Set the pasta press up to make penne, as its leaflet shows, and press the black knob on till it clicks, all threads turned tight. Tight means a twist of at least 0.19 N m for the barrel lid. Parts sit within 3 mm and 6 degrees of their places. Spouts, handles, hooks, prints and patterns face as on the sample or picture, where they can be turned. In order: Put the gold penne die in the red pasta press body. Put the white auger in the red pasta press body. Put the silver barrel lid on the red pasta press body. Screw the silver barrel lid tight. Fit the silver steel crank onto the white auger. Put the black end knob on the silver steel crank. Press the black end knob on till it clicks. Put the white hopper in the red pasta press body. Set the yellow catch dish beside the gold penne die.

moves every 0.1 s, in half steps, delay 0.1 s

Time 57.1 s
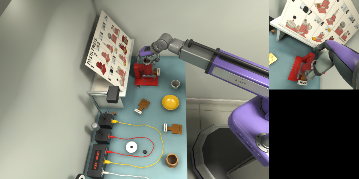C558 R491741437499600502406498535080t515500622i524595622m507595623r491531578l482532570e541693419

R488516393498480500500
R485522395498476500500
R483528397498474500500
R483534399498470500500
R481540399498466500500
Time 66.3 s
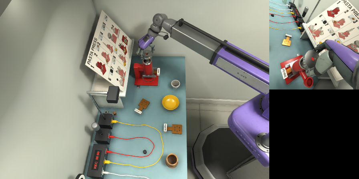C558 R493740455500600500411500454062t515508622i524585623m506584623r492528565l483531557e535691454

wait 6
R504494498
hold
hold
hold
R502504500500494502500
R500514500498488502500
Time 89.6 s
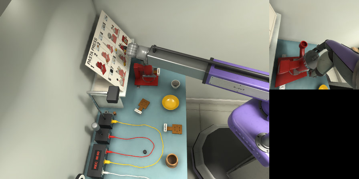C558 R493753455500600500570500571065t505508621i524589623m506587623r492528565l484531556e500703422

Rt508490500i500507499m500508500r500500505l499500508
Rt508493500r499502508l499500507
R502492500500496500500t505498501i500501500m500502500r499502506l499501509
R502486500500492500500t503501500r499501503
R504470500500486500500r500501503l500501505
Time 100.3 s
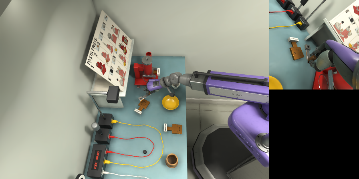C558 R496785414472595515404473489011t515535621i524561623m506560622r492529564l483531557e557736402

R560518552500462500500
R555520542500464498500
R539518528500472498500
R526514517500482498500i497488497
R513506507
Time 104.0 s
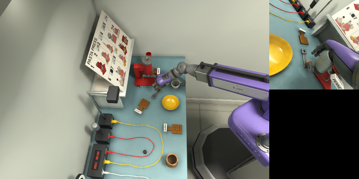C558 R511791424475597508406478476037t515522622i523573623m506573623r491532578l482532569e567739415

R492502483497536492500
R490504485495536490500
R487504487495536492500
R485504488493538493500
R484504486493536493500
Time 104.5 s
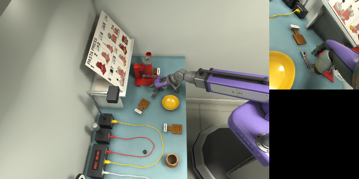C558 R508792420487599511401486509037t515522622i523573623m506573623r491532578l482533570e563738403

R485506488491536493500
R485508488491538493500
R485508490491538493500
R483506490491536495500
R483506490491534495500
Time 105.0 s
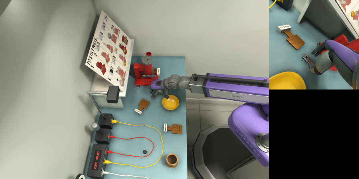C558 R504794416496600506409494542037t515522622i523573623m506573623r491532578l482533570e554737395

R485506492492532497500
R489504493494524497500
R496502498496512498500
hold
hold
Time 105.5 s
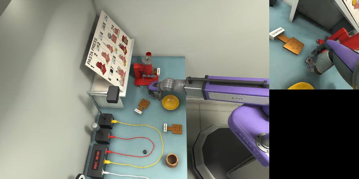C558 R500796414500600500421500562037t515522622i523573623m506573623r491532578l482533570e547738391

hold
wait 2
R502510500500502500500
R502520500
R502524500
R502522500
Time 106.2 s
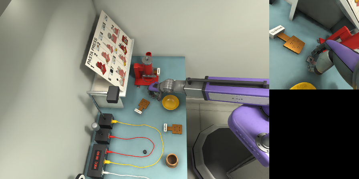C558 R500799414500600500422500563037t515522622i523573623m506573623r491532578l482533570e547740391

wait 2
R502498500
hold
Rt500501500i500496500m500498500
Rt500505500i500493500m500495500
R500500500i500492500
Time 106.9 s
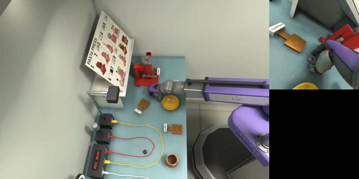C558 R501802414500600500422500563037t515522622i523573623m506573623r491532578l482533570e547742391

Ri500492499m500495500
Rt500503500i500492499m500495500
Rt500499500i500498500m500495500
Rm500495500
Rt501501500i500499500m500499500
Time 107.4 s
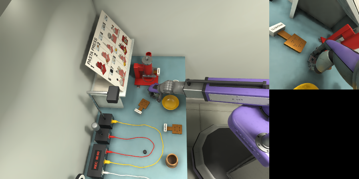C558 R500802414500600500422500563024t515526622i524564623m506566623r491532578l482533570e546743391

Rt502513497i499494499m500496498r500499498l501500499
Rt503523493i498489497m499492496r500499496l501499497
Rt503528489i498486496m499488494l501499496
R502496502t503526490r500499496l501499496
R502480502t502526490i498485496m499487495r500499496l502500496
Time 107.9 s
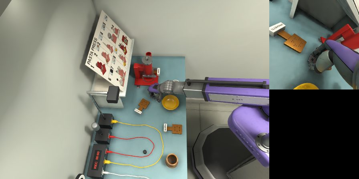C558 R500802414500600500422500563021t515527622i523563623m506563622r491531576l482532567e546743391

R504460502r500499496l501500496
R511438507500502500500r500499496l501500496
R516422514r500499496l500499496
R520408522500500500500r500499496l500500496
R519398528500496500500r500499496
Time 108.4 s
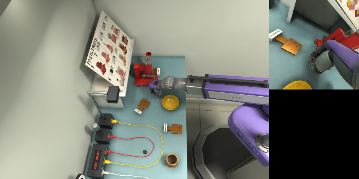C558 R502790416500600500423500563021t514527622i523562623m505563623r492529570l483531560e548733392

R514396535500490500500r500500496l500500498
R506396540500482500500t504527489r500500496
R501396542500478500500
R495398545502476500500
R491402549500474500500
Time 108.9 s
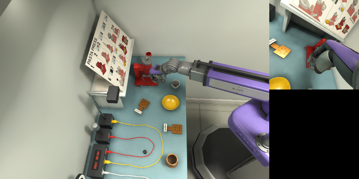C558 R504763425500600500416500554021t514527622i523562623m505563623r492529565l483531557e552711402

R488406556500470500500
R481416568500466500500
R474432577500466500500
R469458584500468502500
R467478582500470502500
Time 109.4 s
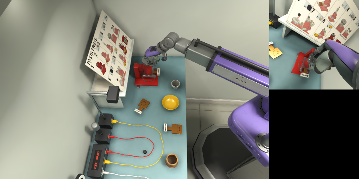C558 R500741441501600500404501528021t514527622i523562623m505563623r492529565l483531557e548692422

R475494563500478500500
R484500540500486500500
R494502519
hold
hold
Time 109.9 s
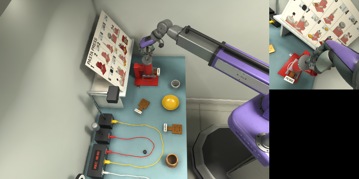C558 R493739455500600499401501511021t514527622i523562623m505563623r492529565l483531557e541690440

hold
hold
hold
R504496500
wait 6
R502502496508500501500
R500508496516500502500
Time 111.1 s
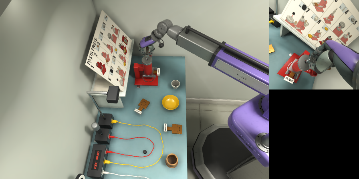C558 R494739455500600500401500511021t514527622i523562623m505563623r492529565l483531557e541690440

R497512494521498504500
R498512496519498504500
R500512498512500501500
R502512500
hold
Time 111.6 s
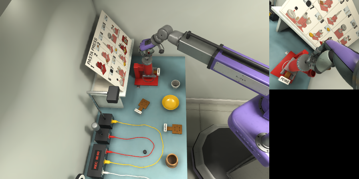C558 R492742455498599514401497510021t514527622i523562623m505563623r492529565l483531557e542694434

hold
hold
R502502498
R502510498
R502512500
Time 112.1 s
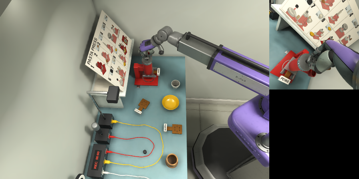C558 R492744455499599514401497511021t514527622i523562623m505563623r492529565l483531557e541695434

R504510500
hold
hold
R502498500
hold
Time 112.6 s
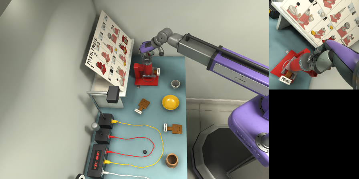C558 R493746455499599514401497511021t514527622i523562623m505563623r492529565l483531557e542697433

hold
hold
R504498500496504502500
R502498500494510503500
R502500502492512501500
R502500502494510501500
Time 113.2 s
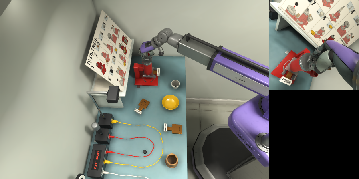C558 R492747455498599512401496514021t514527622i523562623m505563623r492529565l483531557e542698434

R504498502496506500500
hold
hold
R502498498
hold
hold
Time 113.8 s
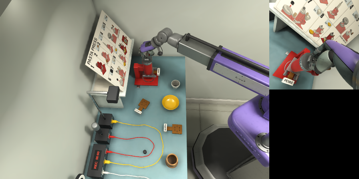C558 R493747455499600508402497519021t514527622i523562623m505563623r492529565l483531557e541698434

R502500500t502514496i499493498m500493497
Rt501500500i500501500m500499500r500500501
R504500500t500499500m500501500r500500501
Rr500500499
Rt500500499i500501500m500501499r500500499
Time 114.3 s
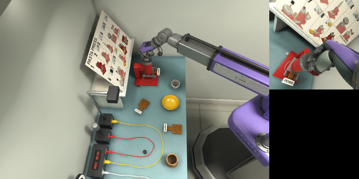C558 R493747455499600508402497519024t514525622i523564623m505564623r492528566l483531557e541698434

R502498500t500499499
Rt500496500i500505500m500505500r500500501
Rt501494500i500509500m500508500r500500503l500500502
Rt501496500l500500509
R502496500t501501500i500503500m501501500r499502506l500500506
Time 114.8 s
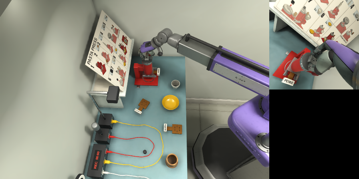C558 R493748455499600508402497519030t514523621i523567623m505568623r492528566l483531557e541699434

R502482500t501504500m501499500r499502506l499501509
R502468498r500502506
R502464484i500499500r500501503l500501506
R503470468500498500500r500501503
R501490437498496500500l500501502
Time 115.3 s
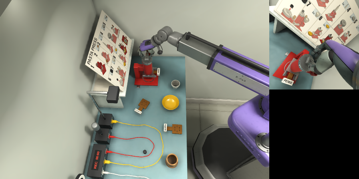C558 R492743454499600508402497519033t515524621i523571623m506571623r492531576l482531568e541695433

R501510413498494500500l500501502
R499524398498494500500
R499530396498494500500
R499532396496494500500
R499536398496494498500
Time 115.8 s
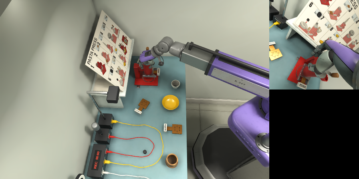C558 R492746432498600507401497514033t515524621i523571623m506571623r491532578l482532570e542697415

R497538398498494498500
R497540398498494500500
R499542400498494500500
R497542402496494500500
R497544402496494500500
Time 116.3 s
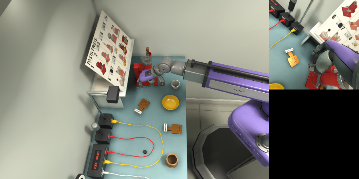C558 R490757405499600506400498509033t515524621i523571623m506571623r491532578l482532570e543706394

R497544400496494500500
R497544400
R495542402498496498500
R495542402498496498500
R493544400498496500500
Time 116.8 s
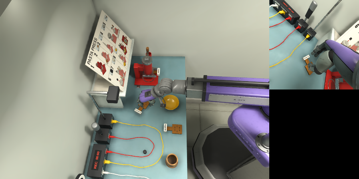C558 R489769378499600504400499505033t515524621i523571623m506571623r491532578l482532570e542716374

R493544402496496500500
R493544402
R493544400
R493544400498498500500
R491542400
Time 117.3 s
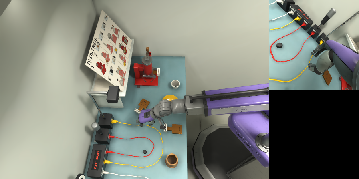C558 R487781352499600502400499503033t515524621i523571623m506571623r491532578l482532570e540725353

R491542402
R492540406496500498500
R493538412
R493528432
R497518456
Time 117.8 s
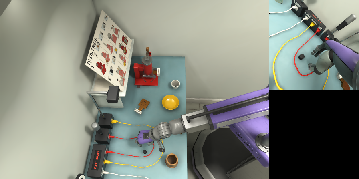C558 R484793326500600501400500502033t515524621i523571623m506571623r491532578l482532570e536735333

R500508478
hold
hold
hold
hold
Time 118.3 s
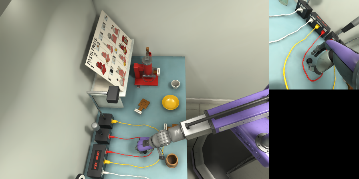C558 R483795320500600500400500502033t515524621i523571623m506571623r491532578l482532570e535738328

R500498502
R498498504
hold
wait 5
R502510502
R502522504
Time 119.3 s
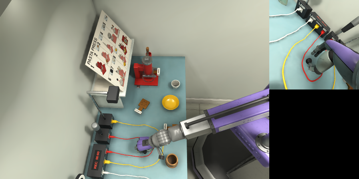C558 R483795320500600500400500502033t515524621i523571623m506571623r491532578l482532570e535737328

R502526502
R502522502
R500512502
R500504502
hold
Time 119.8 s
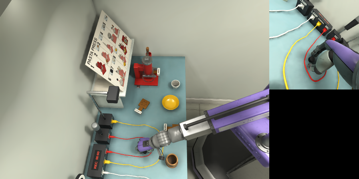C558 R483801320500600500400500502033t515524621i523571623m506571623r491532578l482532570e534742329

hold
Ri500499500m500499500
R502500500t500504500i500495500m500495500
hold
Ri500495500m500495500
R500498502t500503501i500495500m500495500
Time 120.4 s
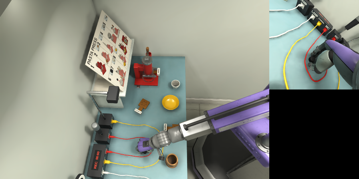C558 R483801320500600500400500502025t515527621i523567623m506567623r491532578l482532570e534743328

Rt500503500i500495499m500495500
Rt500504500i500495499m500495500
Rt500505500i500496499m500495500
Rt499500500i500503501m500495500
Rt500505498i500501500m500498499l501500500
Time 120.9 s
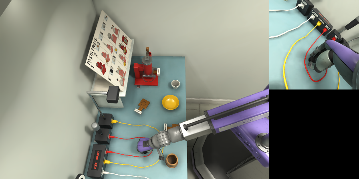C558 R483801320500600500400500502017t515529622i524561622m506561623r491532578l482532570e534742328

Rt501514495i499496499m499495497r500499496l501500497
Rt502517494i499494498m499494496l502499496
R502496502t501513496i499495499r500499496
R502482502i499494499m500492497r500499496l502499496
R501466508m500492497r500499496l501499496
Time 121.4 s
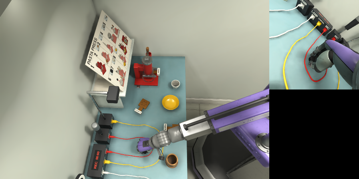C558 R483801320500600500400500502015t516532621i523563622m506561623r492531575l483531567e534742328

R503454530t501513496r500499496l501499496
R506452556r500499496l501500496
R507452580t501514495i499493498r500499496l501500497
R506454594m500491496r500499496l501500497
R507456600500502500500t501516494i499492498r500499496l500500498
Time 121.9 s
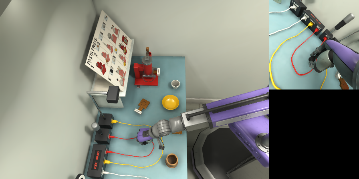C558 R484789333500600500400500502015t516532621i523562623m506561623r492529569l484530560e536733337

R509456598t501518493i499491497m500489495r500500496
R509456600500502500500r500500496l500501499
R507456598l500501499
R507458598502502500500i498492498r500500497
R507456598
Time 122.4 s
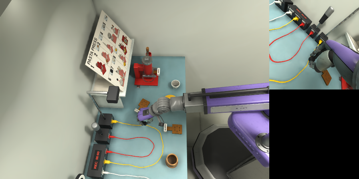C558 R486778359500600499400500503014t516532621i524561622m507561623r492528565l483531557e538724359

R509456598500502500500
R509456598
R509458598500502500500
R507456600502502500500
R507456600502502500500
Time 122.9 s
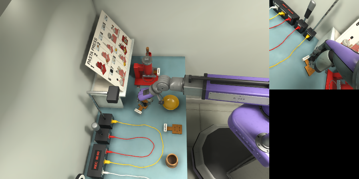C558 R487767385500600499400500504014t516532621i523562622m507561623r492528564l483531556e540715379

R509456598
R509456598500502500500
R509456598
R509456600502502500500
R509456600502502500500
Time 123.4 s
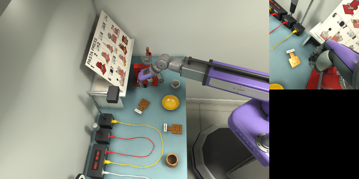C558 R489755411500600499400500506014t516532621i523562622m507561623r492528564l483531556e540705401

R509456600
R509456600500504500500
R509456598
R511458597
R512462593502504500500
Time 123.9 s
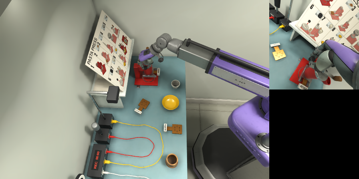C558 R491744438500600499400500508014t516532621i523562622m507561623r492528564l483531556e540696423

R511468585
R511476565500504500500
R508486541500504502500
R508492519
R505496506
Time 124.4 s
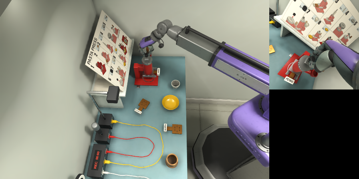C558 R493738455500600500401500511014t516532621i523562622m507561623r492528564l483531556e541690440

hold
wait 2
R502498498
R504498496
hold
hold
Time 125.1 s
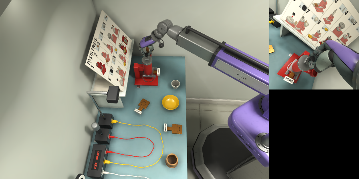C558 R493738455500600500401500511014t516532621i523562622m507561623r492528564l483531556e541690440

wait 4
R502506502
R502514502500500498500
R502516502
R502512500
R502510500
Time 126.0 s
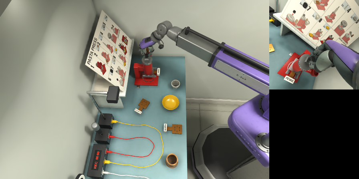C558 R493741455501600500401501511014t516532621i523562622m507561623r492528564l483531556e541692440

R502508500
hold
hold
hold
R504498500t501509497i499496499m499494498r500500499
R504500500t500501500i500501500m500501500r500500501
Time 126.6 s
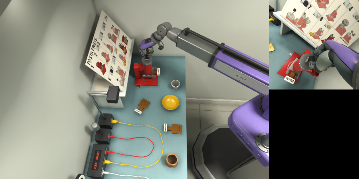C558 R493743455501600500401501511014t516532621i523562622m507561623r492528564l483531556e541694440

Rt500499500r499500500
Rr500500499
Rt500499500i500501500m500500499r500500499
Rm500501500
Rt500496500i500504500m500505500
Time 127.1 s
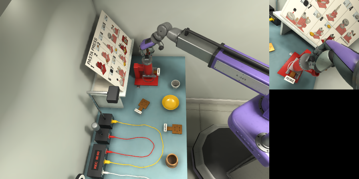C558 R493743455501600500401501511019t515530622i524564623m507563623r492528565l483531557e541694440

hold
Rt500501500i500501500m499499500r499502511l500501511
R502486498t500506500i500497500m499495500r499503513l499501514
R504472496502500502500i500497500
R504474496t499505500i500497500m500495500
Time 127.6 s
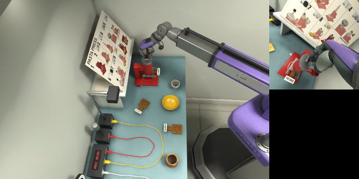C558 R493742455501600500401501511019t516531622i524565623m506563623r491531576l482531567e541694440

R504486496t499504500i500497500m500495500r500500501
Rt500504500i500497500m500495500
R502496500t500504500i500497500m500495500
Rt500504500i500497499m500495500
Rt500504500i500496499m500495500
